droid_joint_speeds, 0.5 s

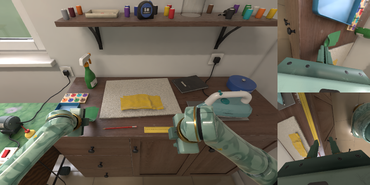R joints 40 29 -48 136 139 164 79, 386 -138 928, 33 1 -94, -94 -2 -33, 35. L joints 21 36 -27 114 45 -90 -28, 518 258 848, 61 -1 -79, 79 -1 61, 2. Torso joints 323. Base. Head 0 42. Camera 155 0 1365, 74 0 -67, 0 -100 0

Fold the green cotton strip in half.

[0.00, 0.00, 0.00, 0.00, 0.00, 0.00, 0.00, 0.68, -0.20, 0.06, -0.02, 0.07, -0.25, 0.25, -0.01, 1.00, 0.000, 0.000, 0.000, 0.000, 0.00, 0.00]
